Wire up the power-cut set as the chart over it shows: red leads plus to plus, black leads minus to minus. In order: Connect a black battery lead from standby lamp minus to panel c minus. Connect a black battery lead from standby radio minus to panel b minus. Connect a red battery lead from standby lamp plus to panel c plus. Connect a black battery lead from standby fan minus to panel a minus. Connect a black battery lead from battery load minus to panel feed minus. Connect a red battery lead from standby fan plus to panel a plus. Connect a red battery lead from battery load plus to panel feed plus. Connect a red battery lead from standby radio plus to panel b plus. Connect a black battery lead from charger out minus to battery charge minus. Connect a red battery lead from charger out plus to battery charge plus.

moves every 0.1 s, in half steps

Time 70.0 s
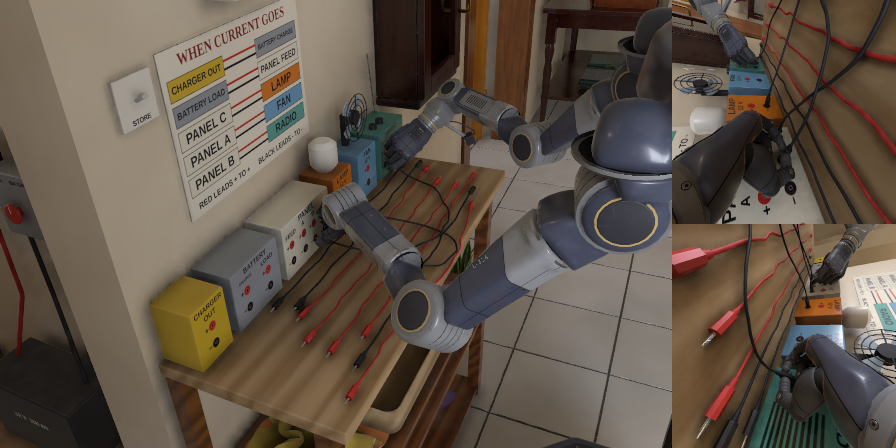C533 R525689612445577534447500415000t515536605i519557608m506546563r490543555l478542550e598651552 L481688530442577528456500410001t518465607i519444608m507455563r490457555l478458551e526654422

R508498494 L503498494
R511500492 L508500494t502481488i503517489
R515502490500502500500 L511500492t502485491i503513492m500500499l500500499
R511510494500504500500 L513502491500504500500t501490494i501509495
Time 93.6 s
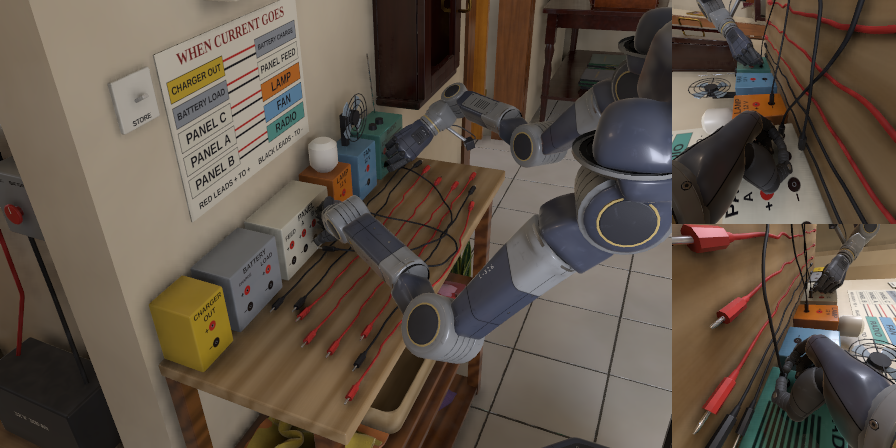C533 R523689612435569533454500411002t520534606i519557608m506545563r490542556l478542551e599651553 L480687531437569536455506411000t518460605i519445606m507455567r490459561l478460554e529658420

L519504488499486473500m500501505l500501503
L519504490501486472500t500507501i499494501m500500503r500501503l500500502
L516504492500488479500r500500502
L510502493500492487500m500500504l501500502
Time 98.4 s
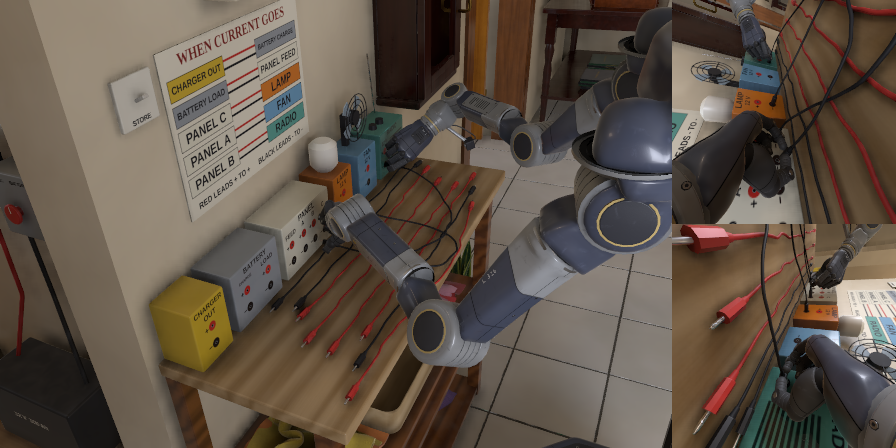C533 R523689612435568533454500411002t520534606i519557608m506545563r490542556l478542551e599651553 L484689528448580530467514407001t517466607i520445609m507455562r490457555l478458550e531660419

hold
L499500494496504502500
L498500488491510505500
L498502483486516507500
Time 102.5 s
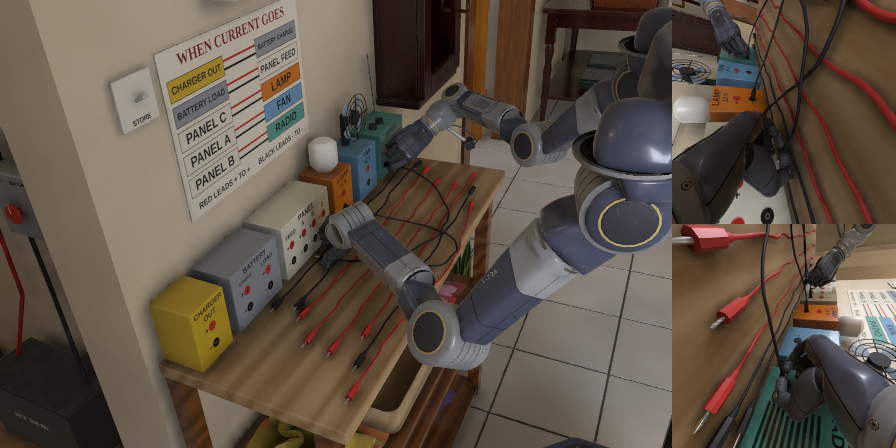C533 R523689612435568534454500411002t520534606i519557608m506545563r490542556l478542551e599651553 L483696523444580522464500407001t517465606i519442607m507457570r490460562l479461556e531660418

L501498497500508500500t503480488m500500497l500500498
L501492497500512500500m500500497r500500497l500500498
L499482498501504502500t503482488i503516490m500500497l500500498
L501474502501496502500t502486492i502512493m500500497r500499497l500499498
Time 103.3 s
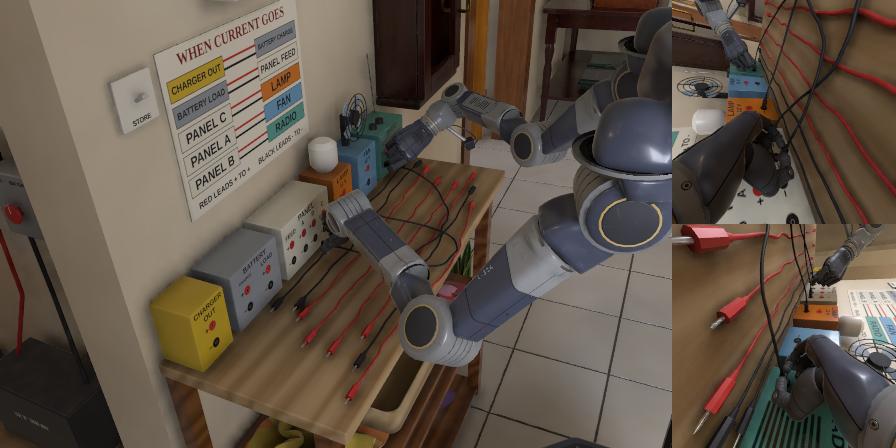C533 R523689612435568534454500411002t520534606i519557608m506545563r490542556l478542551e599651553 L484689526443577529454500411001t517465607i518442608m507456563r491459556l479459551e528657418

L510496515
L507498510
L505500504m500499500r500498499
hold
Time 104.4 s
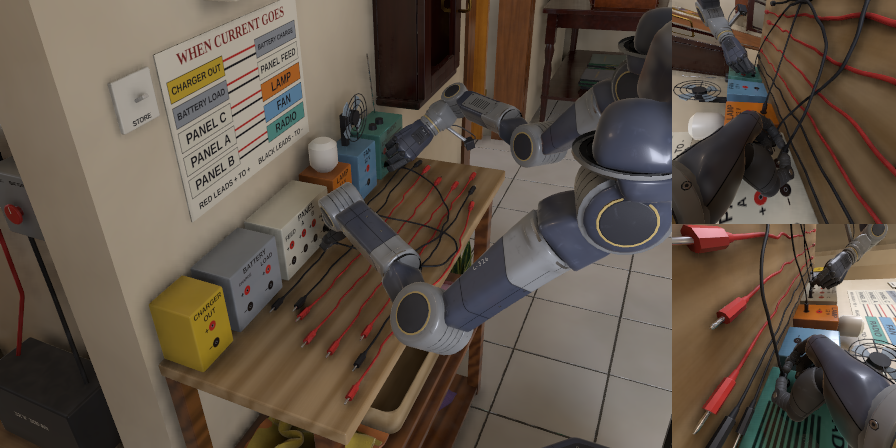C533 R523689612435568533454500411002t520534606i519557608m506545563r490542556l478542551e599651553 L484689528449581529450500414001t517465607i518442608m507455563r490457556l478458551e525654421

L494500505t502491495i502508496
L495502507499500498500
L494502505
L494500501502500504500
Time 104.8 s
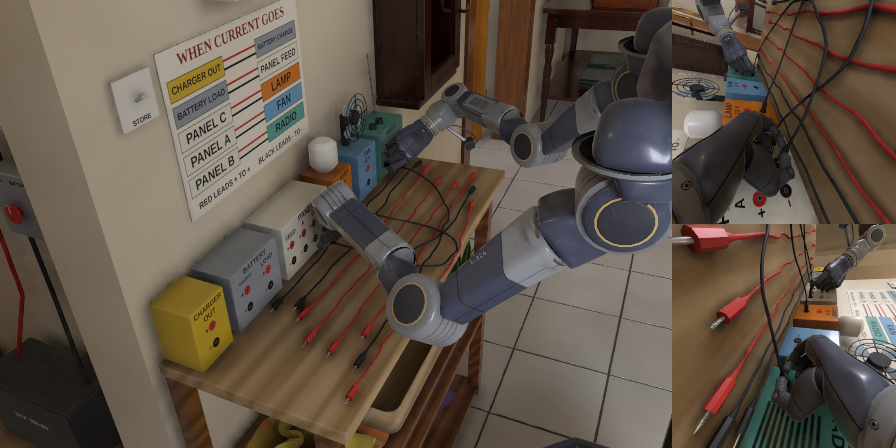C533 R523689612435568533454500411002t520534606i518557608m506545563r490542556l478542551e599651553 L483689529450582529449500414001t518465606i520442608m507455563r490457556l478458551e524652423

L496496500503500505500
L497498499502500504500
L497498499
hold
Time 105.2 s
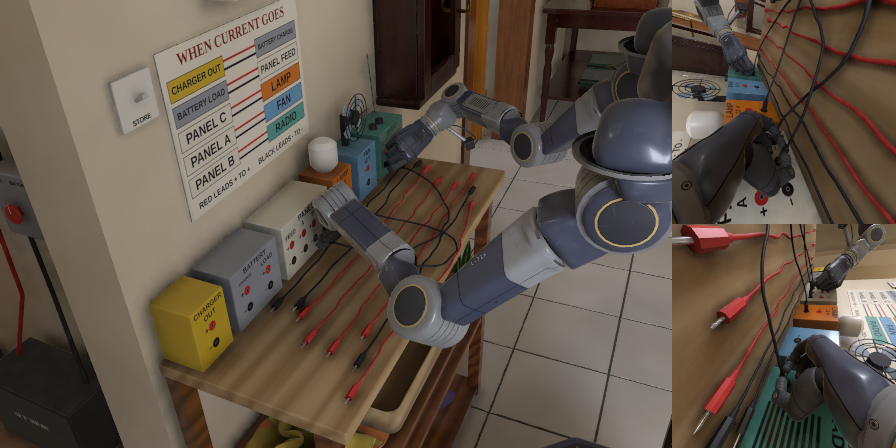C533 R523689612435568533454500411002t520534606i519557608m506545563r490542556l478542551e599651553 L482689529448580530449500414001t518465606i520442608m507455563r490457556l478458551e525652423

L497498499t501490494i501508495
Lt501488493i501510494
Lt501486492i501512493
L499500498503500501500t501483489i502515491
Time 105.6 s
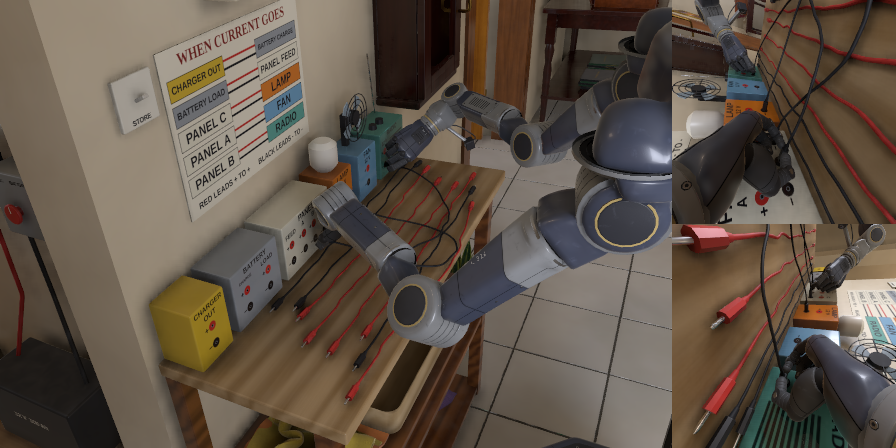C533 R523689612435568533454500411002t520534606i518557608m506545563r490542556l478542551e599651553 L482689529448580530449500414001t518465606i519442607m507455563r490457556l478458551e525652423

L497500499506500508500t502481488i503516490
L495498498510500515500t502480487i504517489
L490498498511500521500
L487498500511500521500
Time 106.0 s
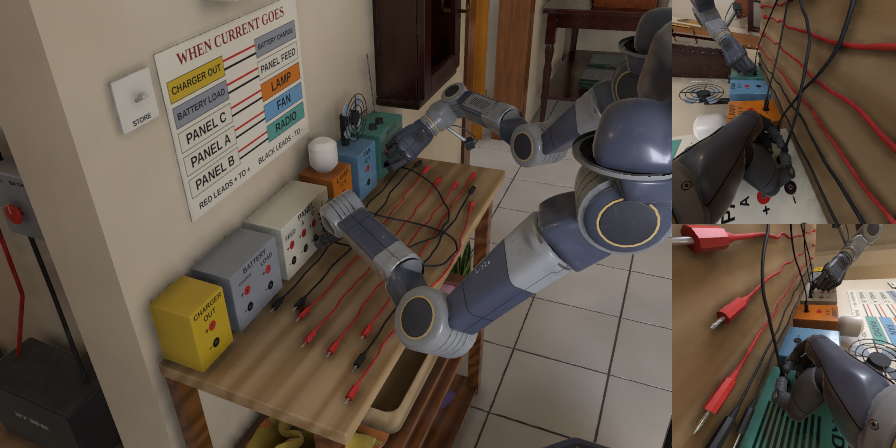C533 R523689612435568533454500411002t520534606i518557608m506545563r490542556l478542551e599651553 L481689530440572536449500414001t519465607i518442607m507455563r490457556l478458551e527655421

L485498501
L481496503505498504500
L479496502
L479496502
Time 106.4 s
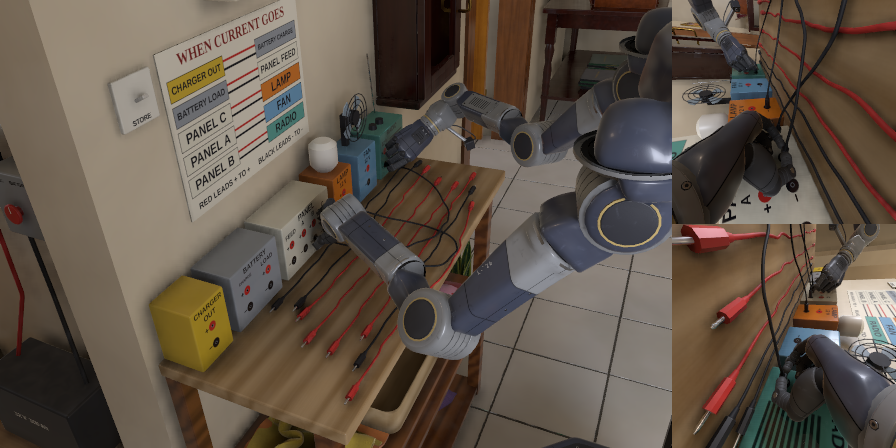C533 R523688612435568533454500411002t520534606i518557608m506545563r490542556l478542551e599651553 L479688531438569537449500414001t520465606i518442607m507455563r490457556l478458551e528656420

L480498501
L482498500
hold
hold
L488498499
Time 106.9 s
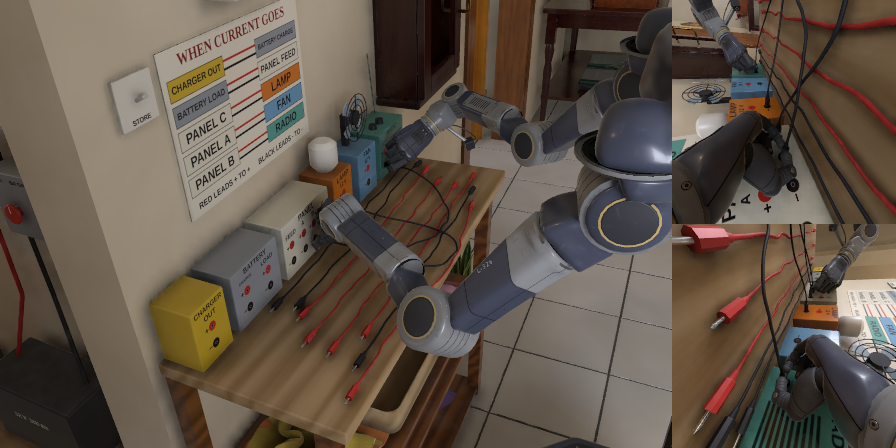C533 R523688612435568534454500411002t520534606i518557608m506545563r490542556l478542551e599651553 L479688531438569537449500414001t521465606i518442607m507455563r490457556l478458551e527656421

L492498497
Rt498519487i504481488 L493500499
hold
Lt498481487
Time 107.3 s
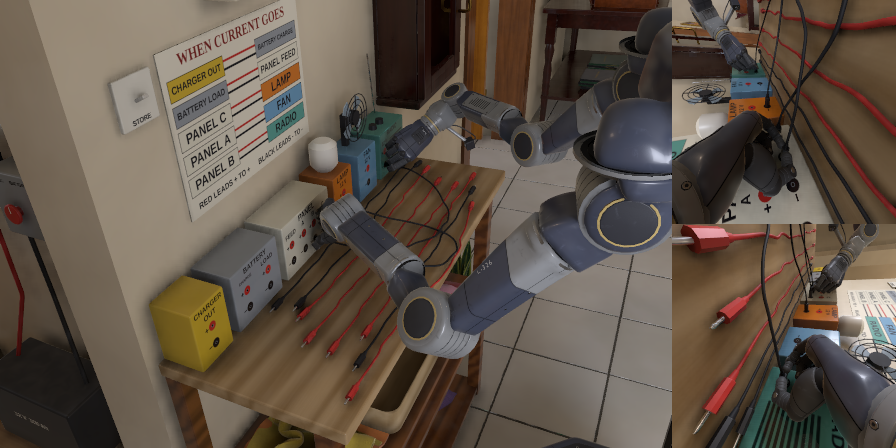C533 R523688612435568533454500411002t520534606i519557608m506545563r490542556l478542551e599651553 L479688531437568537449500414001t521465606i518442607m507455563r490457556l478458551e528656421

hold
Rt499514490i503485491 Lt499485491i503514492
R496498500t499505497i501495497 L495500498t499495498i501505498
R497498499t500499500i500501500 Lt500501500i500499500
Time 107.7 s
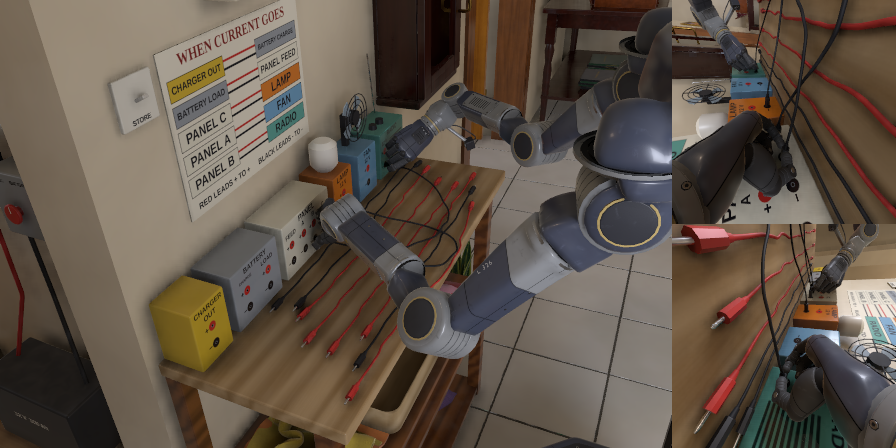C533 R523688612435568534454500411002t520534606i519557608m506545563r490542556l478542551e599651553 L479688531437568537449500414001t521465606i518442607m507455563r490457556l478458551e528656421

R499498498t500497500i500502500 L499500498t500503500i500498500
R503496496t500496500i499503500 L503498496t500504502i499496500
R507490492t500495500i499504500 L509494495t500504501
R515480490t499497500i500505500m500499505r500500503l500499504 L514484493t500502500
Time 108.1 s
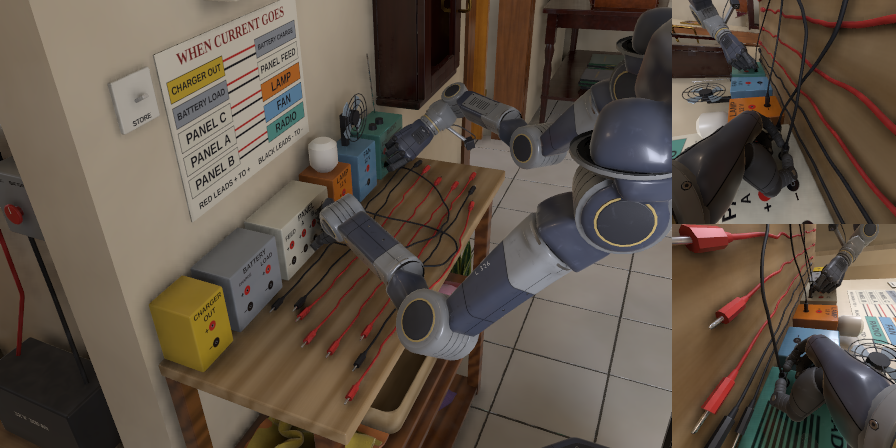C533 R523688612435568534454500411007t520530606i518560608m506545563r490542556l478542551e599652552 L479688531437568537450500414007t521468607i518438607m507455563r490457556l478458551e528657420

R520472487500504500500t498500501i500503500m500499506r500499504l500499503 L522472486500498500500t499501499i500498500m500501505r500502504l500501501
R524468485499510498500i500502500m500500506r500498507l501498506 L526464480499492498500t498501499m500501506l501502505
R521470484497520499500m500500506r500500504l501499503 L527462474500482496500t498501500m500500506r500502507l500501504
R519474488495530498500t499500500m500500505r500500503l500500503 L525462471502472495500m499500506r500501504l500501503
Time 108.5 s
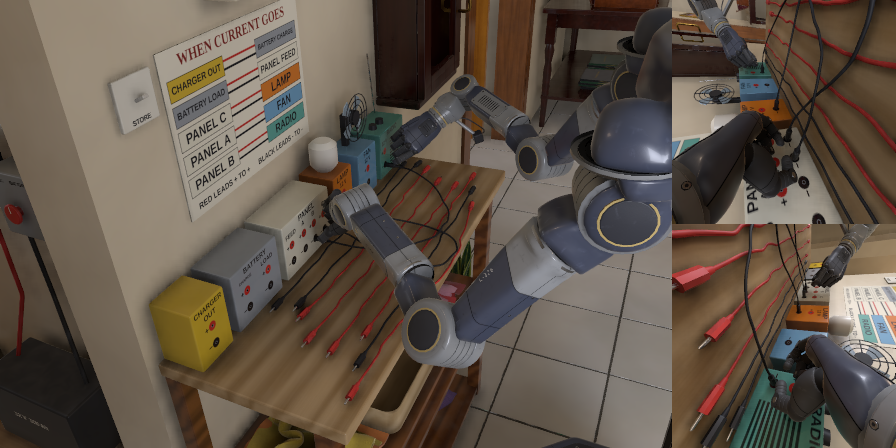C533 R528682610439569538446499416009t518530607i518564608m506544570r490541562l478539557e602658547 L484681527436569533455501411008t519470606i518437607m507456568r490459560l479460555e530659417

R517476489495536498500m500499504r500500502l500500502 L524462467502466495500t499500500m499501505r500500504l500500502e521518493
R515474490495536498500r500500502 L521464466500464496500t499500500r500500502
R515474490495536498500r500500502 L514470466502464495500m500500502r500500502l500500502
R515476490495536498500l501500501 L506476463502466495500r500500502
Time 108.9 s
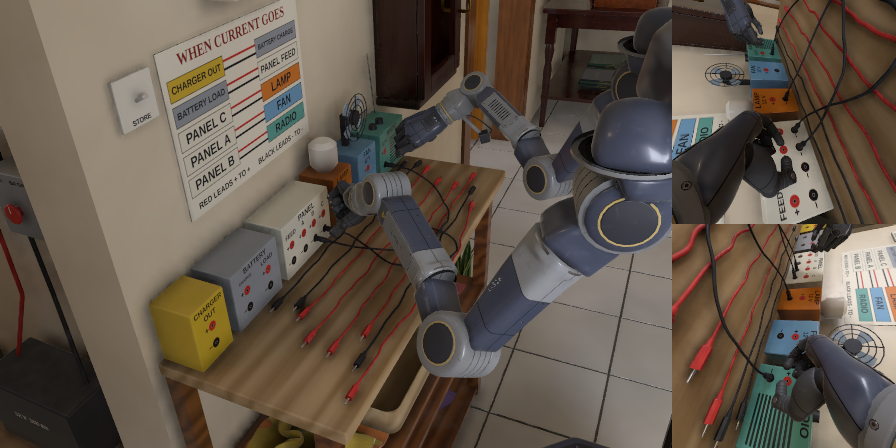C533 R532677609452572550426497433009t518530607i518564608m506543574r490541565l478539559e604664538 L488674520432572516480504402008t518470606i518436607m506457573r490459564l478460557e535663416

R515478490495534498500r500499501 L494484458502466495500l500500502
R517478493495534498500 L486490456502464495500r500501501
R516482501495536498500 L483496455501464493500l501500501
R516488505495536498500 L480498454499466494500
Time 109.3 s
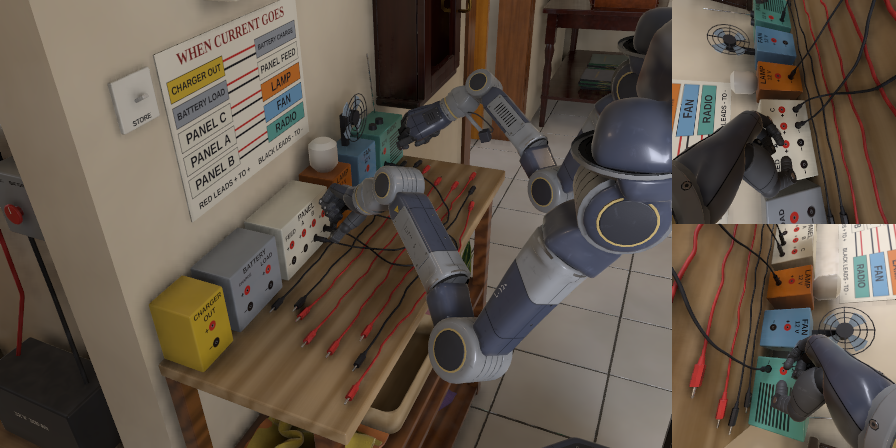C533 R536673608467575558411495455009t518530607i518564608m506543574r490540566l479539559e605668533 L486672510434575500507505400008t518470606i518436607m506456574r490460566l478460559e539666417

R516494510495534498500 L478500453500466496500
R516496514496534500500 L475500452502466495500l500501501
R515500515495536498500 L475500452502466495500
R514506513495536498500 L477500451500466496500
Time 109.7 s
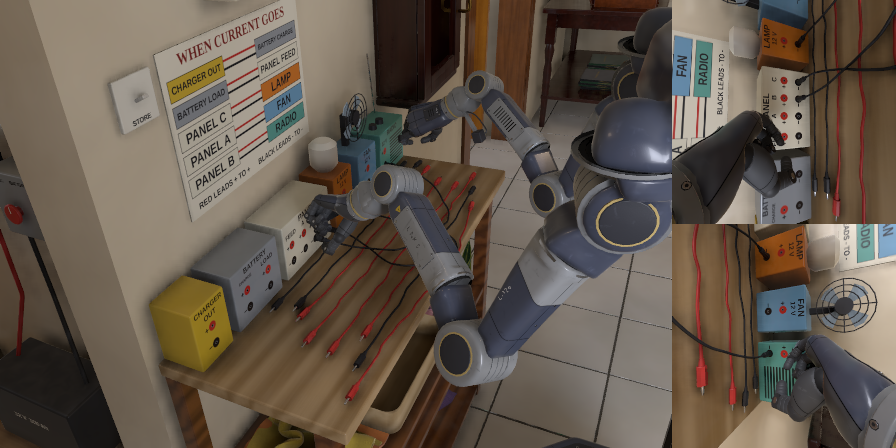C533 R540672611484578561402495481009t518530607i518564608m506543574r490540566l479539559e605669530 L480672499439578484532505405008t518470606i518436607m506456574r490460566l479461560e541667417

R513510511495534498500 L478502453500466496500
R511516508495534498500 L479504455502466495500
R508520507496536497500 L480510458501466493500
R506522503496536497500 L481516460501466493500
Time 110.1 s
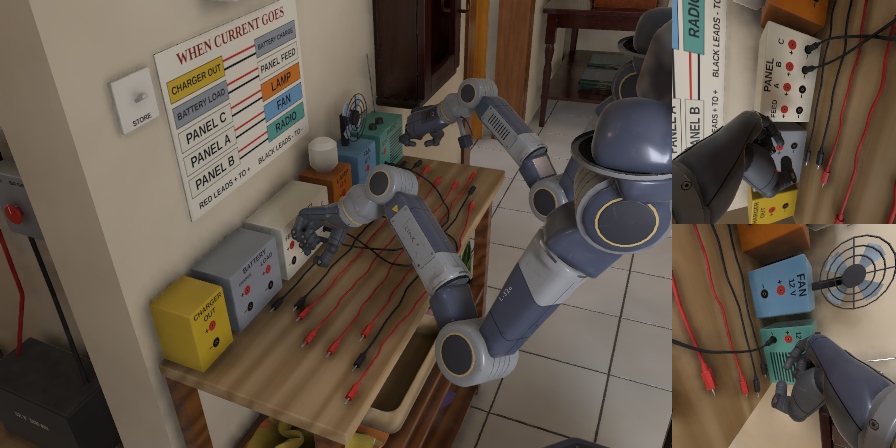C533 R543676614501580559400496508009t518530607i518564608m506543574r490540566l479539559e604670527 L476674489449581470555504417008t518470606i518436607m506456574r490460566l478461560e541667418

R507524501495534498500 L484524461500466496500
R507526501495534498500 L487530462500466496500
R507526501495536498500 L489536465502466495500
R508524503495534498500 L490536469502466495500
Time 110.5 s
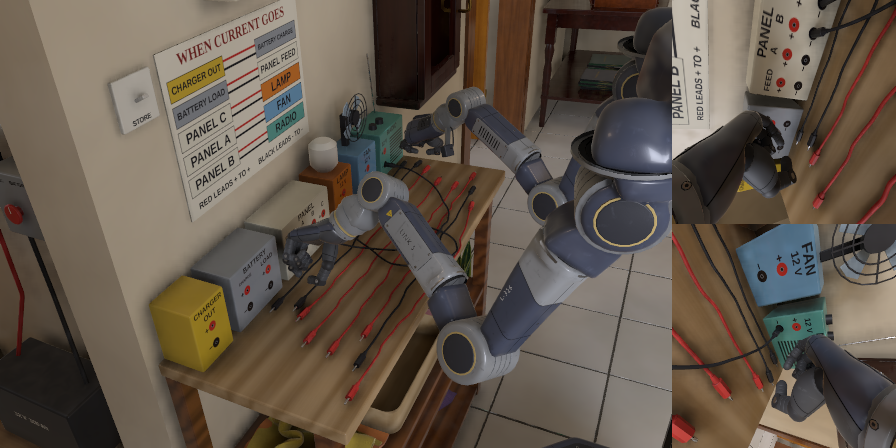C533 R545682614518583553406498534009t518530607i518564608m506543574r490540566l479539559e602670524 L473680480462583459575502434008t518470606i518436607m506456574r490460566l478461560e542667419

R507518501497528499500 L491530475500474496500
R504512500497518499500 L495520482501482497500
R504504498497510499500 L500510491
L503502496500498500500
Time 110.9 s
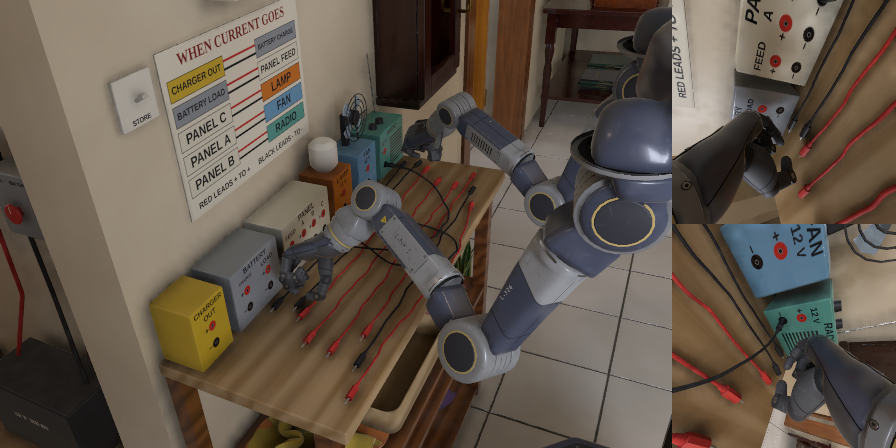C533 R546685615526584548412500548009t518530607i518564608m506543574r490540566l479539559e601670524 L472685477471584455584500446008t518470606i518436607m506456574r490460566l478461560e543668420

hold
R502498499
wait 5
R502500499
hold
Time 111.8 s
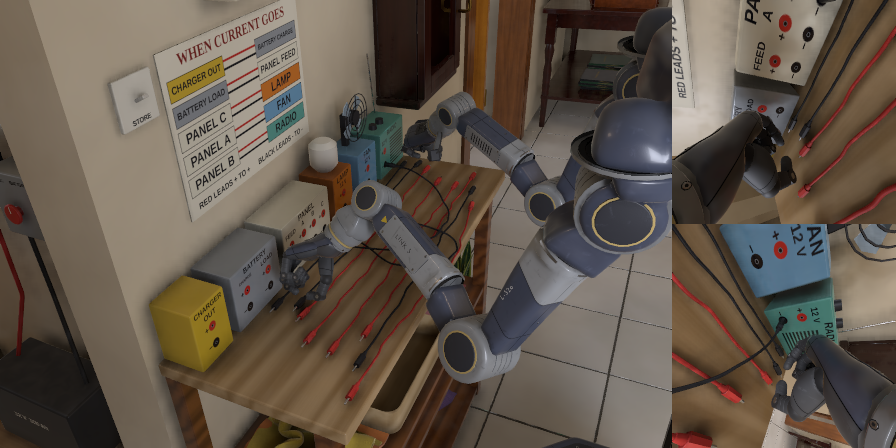C533 R546686615526584548412500548009t518530607i518564608m506543574r490540566l479539559e601670524 L472685477470584455584500445008t518470606i518436607m506456574r490460566l478461560e543668420

hold
hold
R502504499 L495512491e496498493
R503510501 L491526487
R504514503 L493534486
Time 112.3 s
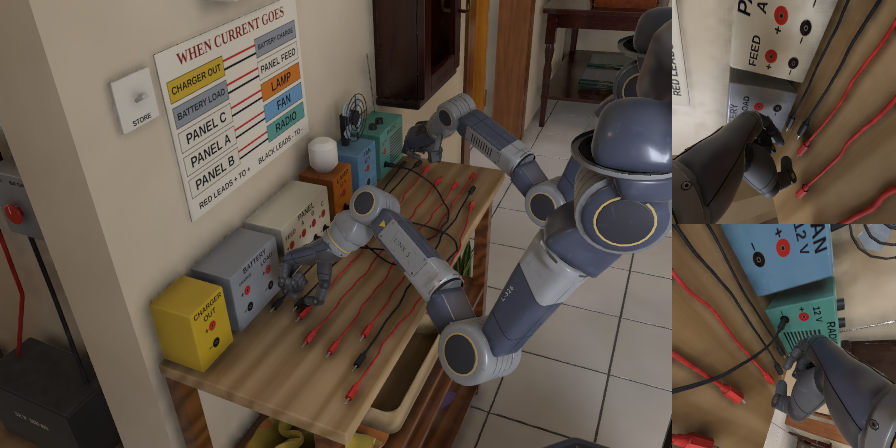C533 R546687615526584548412500548009t518530607i518564608m506543574r490540566l479539559e601670523 L471688475470584454584500446008t518470606i518436607m506456574r490460566l478461560e543668418

R504518503 L498536492
R505520504 L502532499
R505522504 L505524506
R503520505500502500500 L513514511
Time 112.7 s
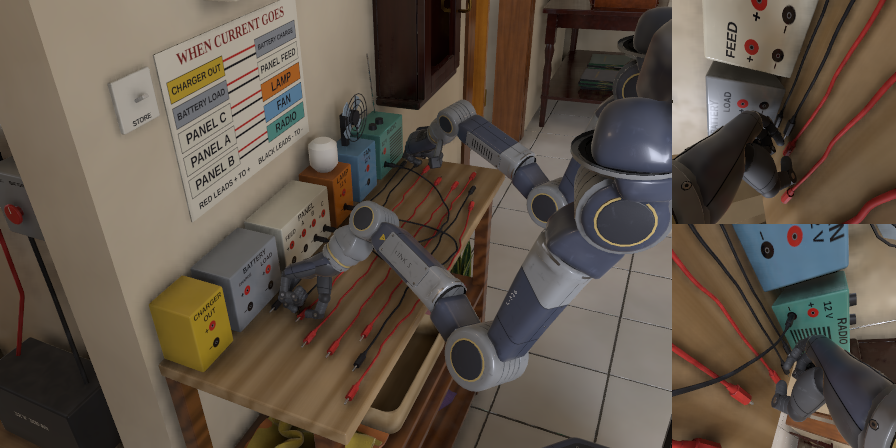C533 R547691616526584548412500548009t518530607i518564608m506543574r490540566l479539559e602670523 L471695475470584454584500446008t518470606i518436607m506456574r490460566l478461560e545669417

R502520504 L518506513
R501512502 L520500503
R502508499 L520500494
R502506499 L518500486i500500501
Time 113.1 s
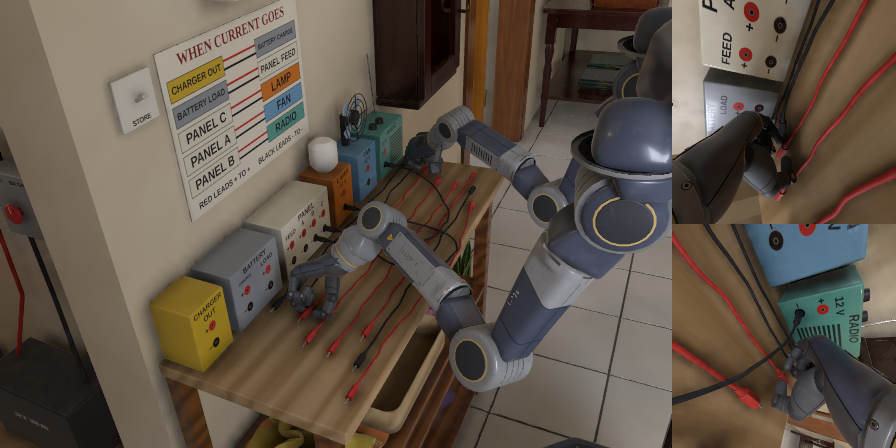C533 R547695617527584547413501549009t518530607i518564608m506543574r490540566l479539559e602671523 L474696476470584455584500445008t518470606i518436607m506456574r490460566l478461560e547670417

R502504499 L516500487
R502504499 L513502491
R502504499 L508502494
R502504499 L503504496
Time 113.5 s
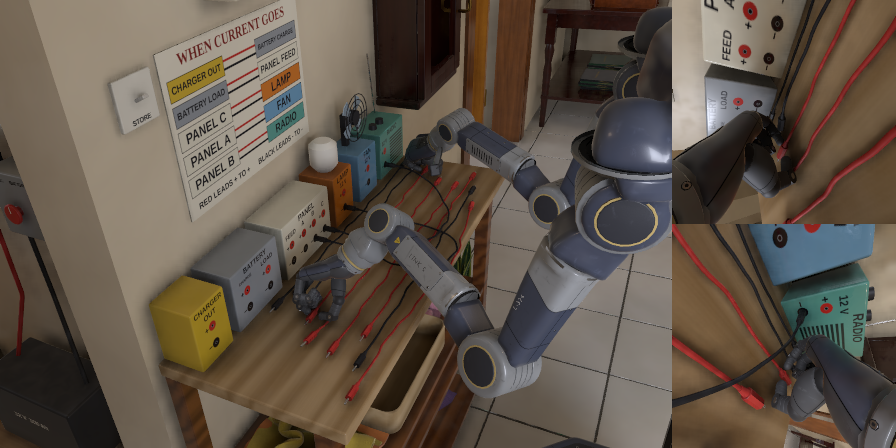C533 R547696617527584547413500549009t518530607i518564608m506543574r490540566l479539559e603671523 L477696475470584455584500445009t518470606i518436608m506456574r490460566l478461560e549671416

R501502497
L500504500
Li500501500
hold
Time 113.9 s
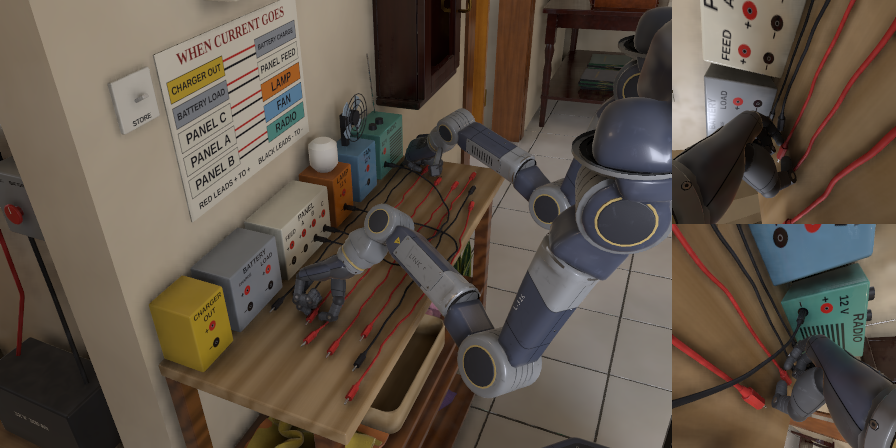C533 R547696617527584547413500549009t517530607i518564608m506543574r490540566l479539559e603671523 L477696475470584455584501446008t518470606i518436608m506456574r490460566l478461560e549671416

Rt500501500
Ri499499500
Rt500505500i500495500 Lt500495500i501505500
hold
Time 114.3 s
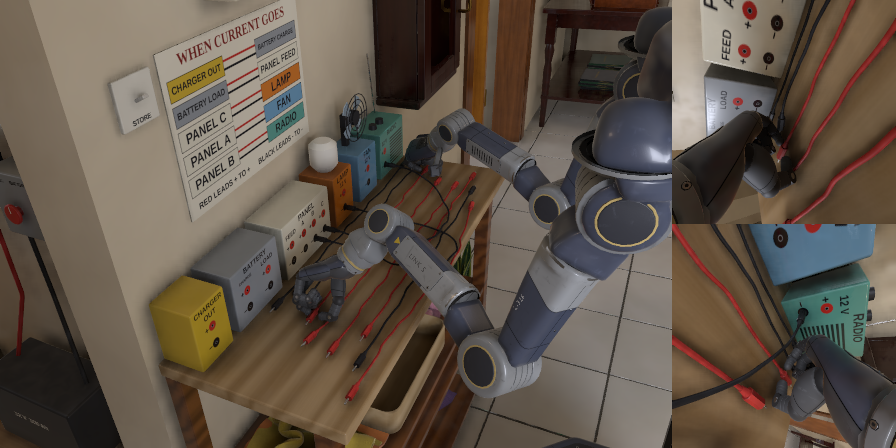C533 R547696617527584547413500549007t517531607i518563608m507543574r490540566l479539559e603671523 L477696475470584455584501446007t518469606i518437608m506456574r490460566l478461560e549671416

R502502499 L502504499
Ri500495500 Li500505500
Rt500501500 Lt500502500i500501500
R504504498t500498499i500499499 L502506499t501493496i502509496m500500498r500499498l501499498
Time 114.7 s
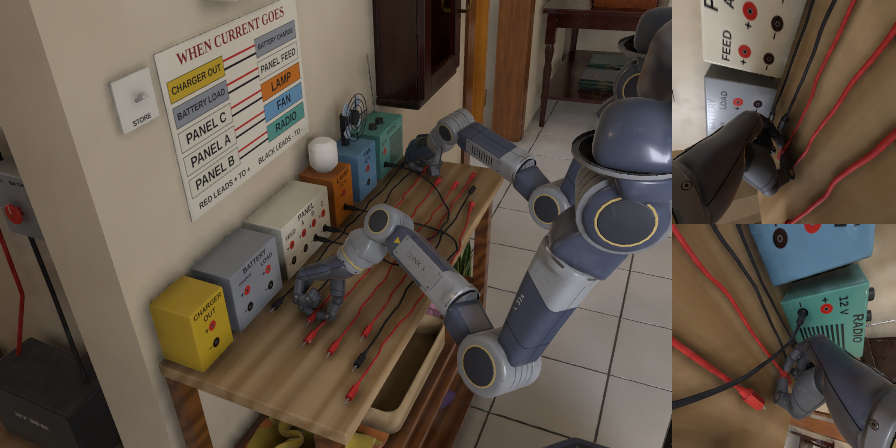C533 R547696617526584547413500549001t517535607i518559608m507543574r490540566l479539559e603671523 L477696475470584455584501445002t517466606i518441608m506456574r490460566l478461560e549671416

R504502498t501508495i502491495m500500498r500500498l500500499 L502504499t502485491i503515491m500500497r500500497
R504496498t502516490i503484490m500500497r500500497l500500497 L504496498t503481489i504518489m500500497r500500497l501500497
R502486499t503520489i504482489m500500497 L504488498i503518489m500500497r500500497l501500497
R502474499t502518490i503483490m500500497r500500497l501501497 L502476499m500500497r500500497
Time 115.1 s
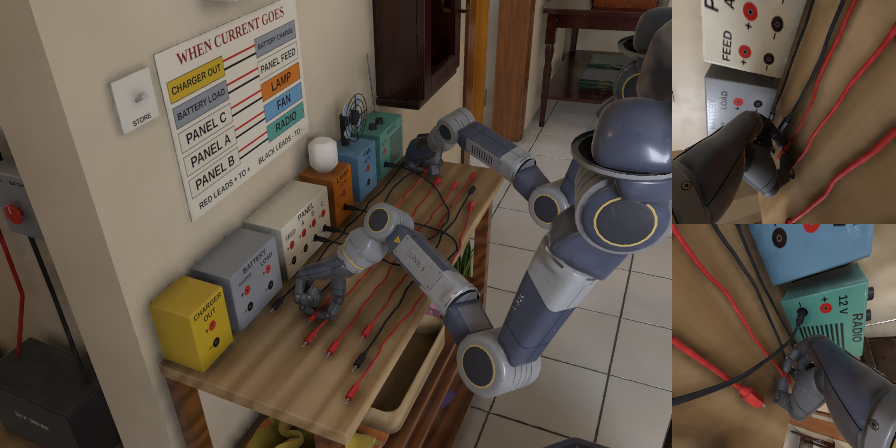C533 R547695617527584547413501549001t517535606i519558608m507543571r490540563l479539557e603671523 L477695475470584455584500446001t518465607i519443607m506456570r490460562l479461557e549671416

R499462498t502515491i502485491m500500497r500500497 L500464500t502484491i503514492m500500497r500500497l500500498
R499456498t501511494i502489494m500500497l501501498 L502458499t500489494i502510495m500500497r500500497l500500498
R502460499t501509495i501491495m500500497r500501497l500500498 L501462497t500491494i502508496m500500497l500500498
R502478499m500500497l500500498 L501478497m500500497r500499497l500499498
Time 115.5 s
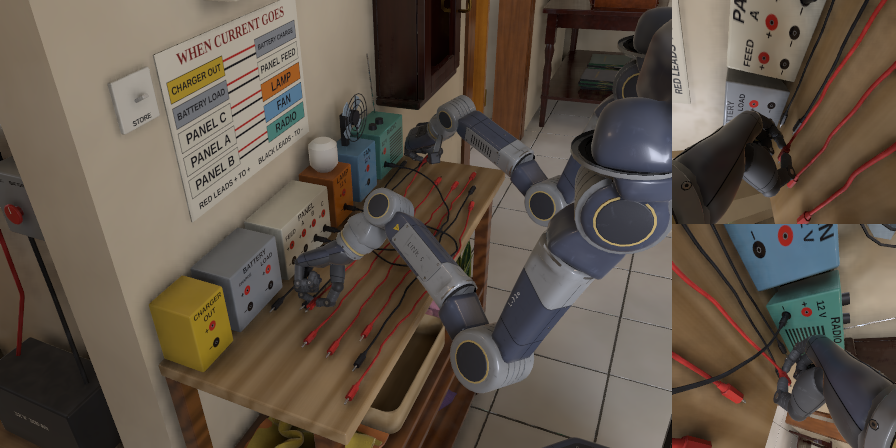C533 R547688617527584547413500549001t517535606i519558608m507543567r490540560l479541554e601669524 L477688475470584455584500445001t518466607i520443608m506456567r491460559l479461554e547670417

R502492499m500500497r500501497l500500498 Lm500500497l500499498
hold
Rm500501498r500501498l500501498 Lt501491495m500499498r499499499l500499499
hold
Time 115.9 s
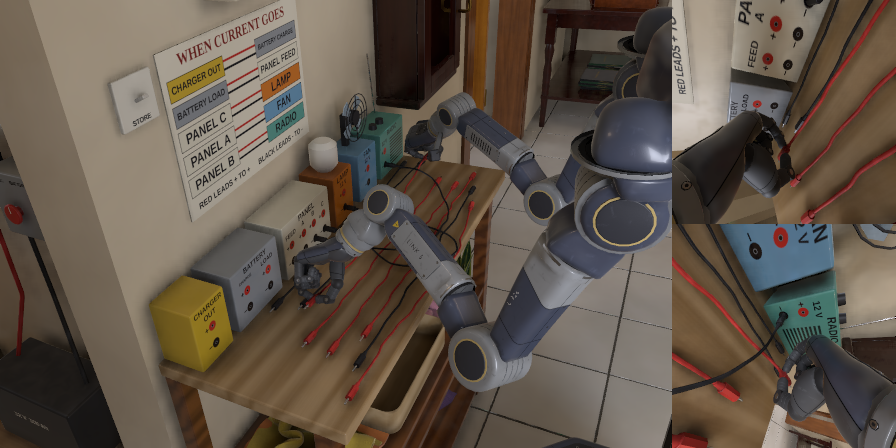C533 R547687617527584547413501549001t518535607i518558608m507544564r490541557l478541552e601669525 L477687475470584455584500445001t518466606i520443608m506456563r490459557l479459552e546670418

hold
Rm500501499r500501499 Li500509495r500498499l500499499
hold
hold
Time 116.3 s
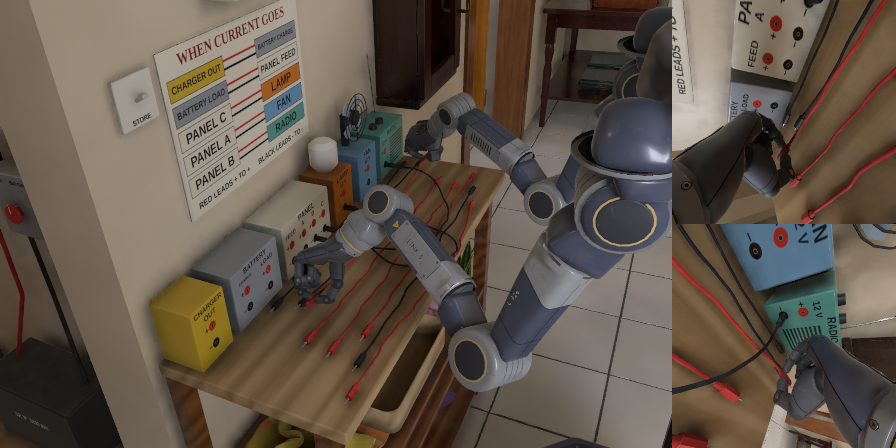C533 R547687617527584547413501549002t518535607i518558608m507545563r490542556l478542551e601669525 L477687475470584454584500445002t518466606i519443607m506455563r490457556l478458551e546670418

hold
hold
R519492490504498498500 L519492488496496502500
R539488480509498495500 L540488477491490505500
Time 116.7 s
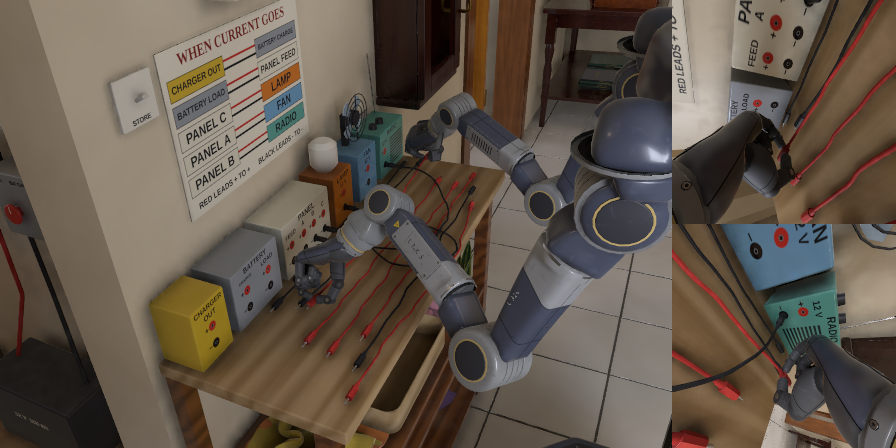C533 R548686616527583548412501548002t518535607i518558608m507545563r490543556l478542551e602670524 L478686474471583453584500446002t518466606i519443607m506455563r490457556l478458551e547670418

R561486470512498493500 L563484465486488507500
R574484464514496493500t501512493i503489493 L578484455484488508500t501489495i502509495
R582486459512498493500t501514492i503487492 L587486450486492507500t501487493i502511493
R586490457511500494500t501515491i502485491 L593490449488496507500t502485492i503513492
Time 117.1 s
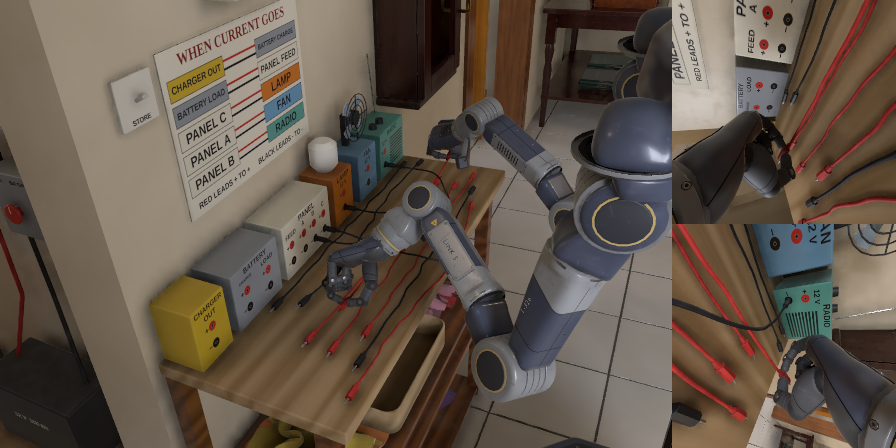C533 R563683609529577557411500546001t518535606i521557608m507545563r490543556l478542551e613676514 L494683465470576443588500453002t519466607i518443607m506455563r490457556l478458551e556674415

R588494456509500495500t502516490i501484489 L593494449489498506500t501483491i503515491
R588494456508500494500t503519488i504481487 L593494449489500506500t502481489i504516489
R588494456508500494500t503520488 L593494449487500505500t501480487i504518488
R587494454509502495500 L588490452487500505500
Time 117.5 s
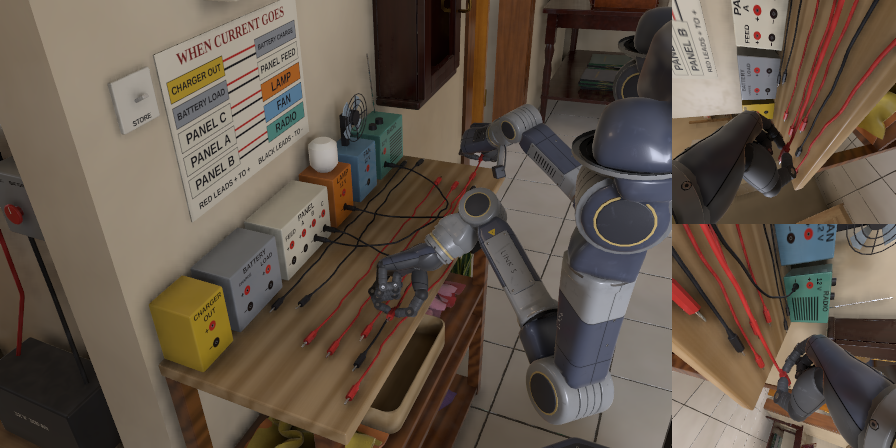C533 R582681600532572562411500546002t518535606i518558608m507545563r490543556l478542551e628678502 L514681454466570437588500453001t520466607i519443607m506455563r490457556l478458551e575678407

R587494454509502495500t502520487 L572474465486504507500
R581490457509500495500 L548456484484510508500
R553470468512494493500 L510444515484516508500
R516450478516488492500 L480442544486522507500e402498538
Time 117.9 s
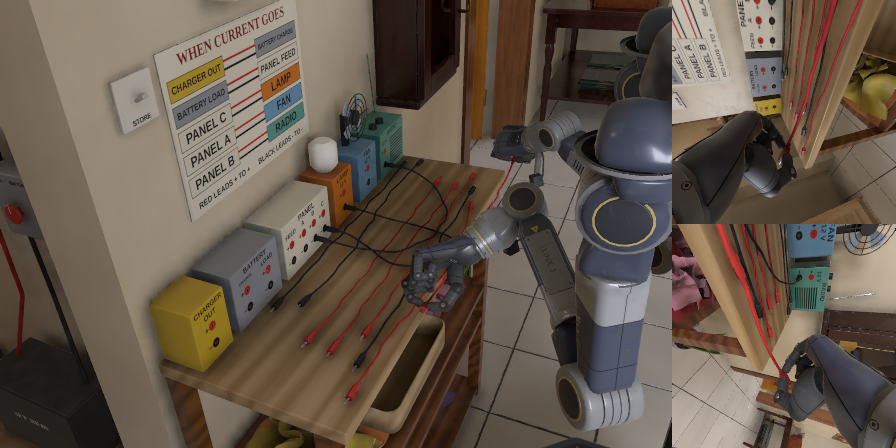C533 R598678591533565568410499544001t517535606i518558608m507545563r490543556l478542551e641675488 L524672451458561433585501447001t520466607i519444607m506455563r490457556l478458551e579678406

R476444485514482493500t502518489i504482488 L473458560491528505500t500481488i504516489
R451448489512476493500t502516490i504484489 L476476562496534502500t500484491i503513492
R443462487507472496500t501512493i502488492m500500499r499501499l500501499 L484488565500536500500t499488493i502510494m500499499r500499499
R444480480502468499500t501509495i502490494 L488494567500536500500r500500499
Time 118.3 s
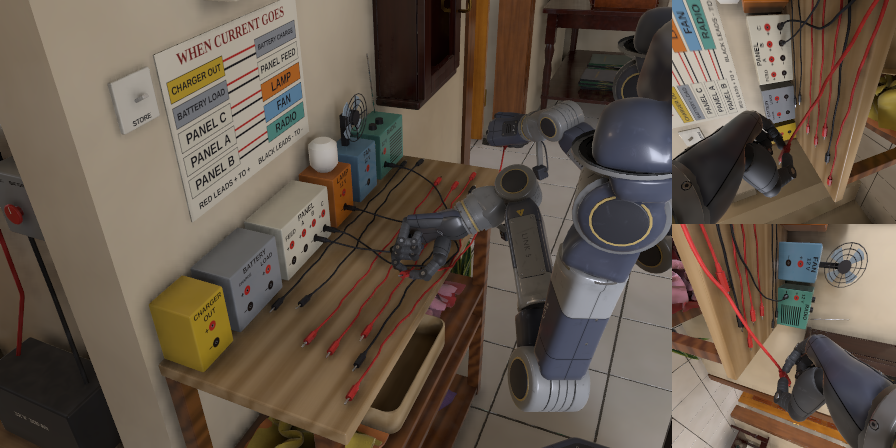C533 R589667589523558578404500528002t517535606i518558608m507545563r490543556l478542551e640676491 L518666465441557443570500428001t520466607i519444607m506455562r490457556l478458551e565677412

R442490476500468500500 L484496569500538500500t499486492i502512493
R439494473500468500500 L482496568502538499500t500484491i503513492
R436496473500466500500 L482496568503536501500t500482489i502515490m500501501
R439496473500466500500 L483496567503536501500t502481488i501517487
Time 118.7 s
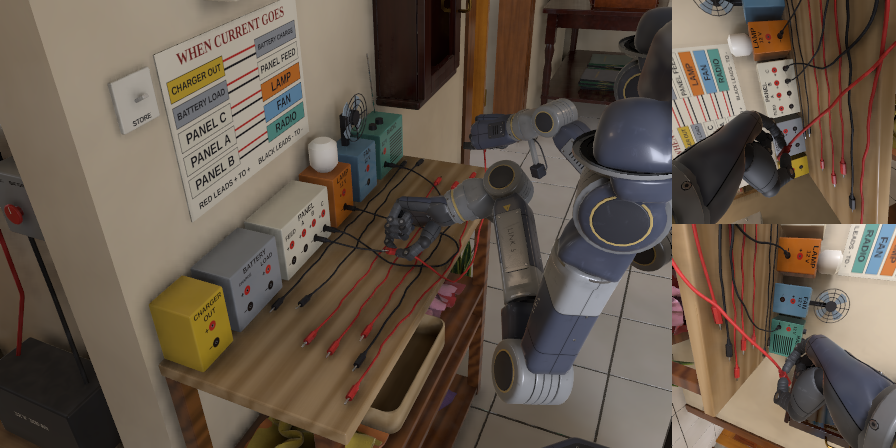C533 R574665584504557582400501504002t517535606i518557608m507545562r489543555l478543550e638677494 L514665482428557461548499412001t518465607i519443608m506454562r490457555l478458551e560675414

R440496475499466503500 L483496567502538499500i503518487r500500501
R440496475499466503500 L483496567502538499500t502480487
R440496475500466500500t501512494i503488493m500500501l501499501 L482494568502538499500
R440496475500466500500t501509495i502490494 L482496568502538499500e461486507
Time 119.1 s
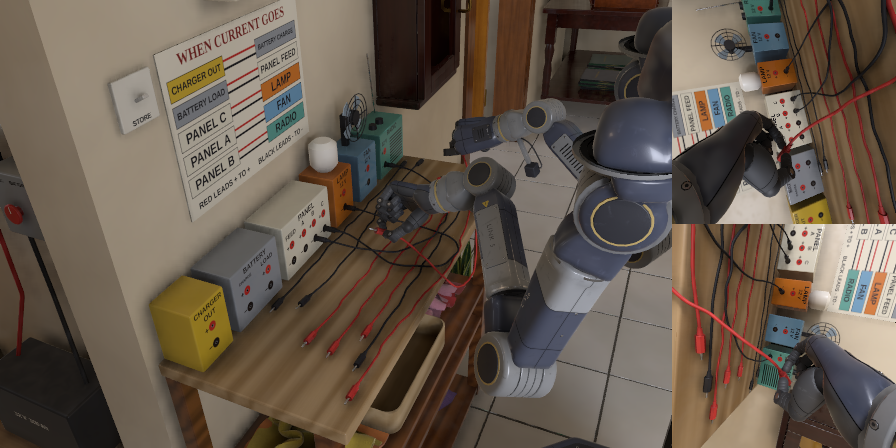C533 R560665578482557580402500478001t517535606i521557608m507545562r489543555l478542550e633678498 L510664498420558482521499402001t519465607i519443608m506455563r490457556l478458551e553673416

R438494476500466500500 L481496567503536501500e460482505
R438494476500466500500t502510495i497490494 L481496567503536501500
R440496475500468500500t502509496i500491495 L481500567502538499500
R440496475498468501500t502511495i501490494 L479504563501538497500
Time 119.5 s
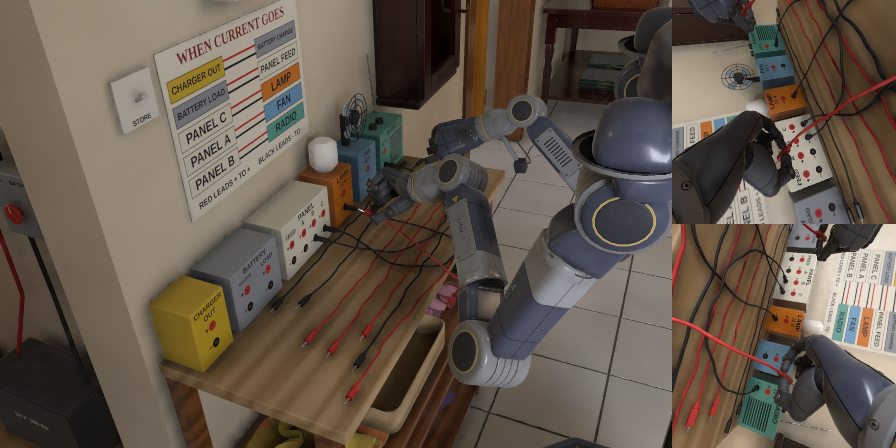C533 R545664573463557573411501455001t516535606i521557608m507545563r489543555l478542551e625678504 L505664514418558504494499400001t519465607i519443608m506455563r490457556l478458551e545669418

R439498478498466501500t502509495i499491494 L477512559500536496500
R440502480500466500500i501491494 L472520555499534489500
R442506481500466500500 L470528550496532484500
R443510482500466500500 L469534544495532482500
